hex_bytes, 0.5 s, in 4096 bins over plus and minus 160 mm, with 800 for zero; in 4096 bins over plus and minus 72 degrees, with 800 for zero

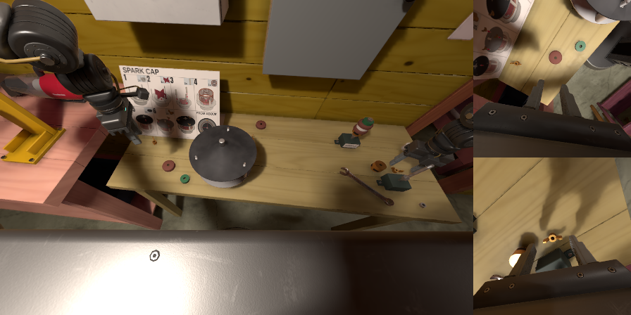R 686 569 310, 0 100 0, 89 0 -45, 66. L -328 406 333, 0 100 0, 27 0 -96, 32. Base. Camera 618, 0 85 53, 100 0 0

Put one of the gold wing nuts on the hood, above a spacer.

7F8807938800800800666800800800800800800B50800800800
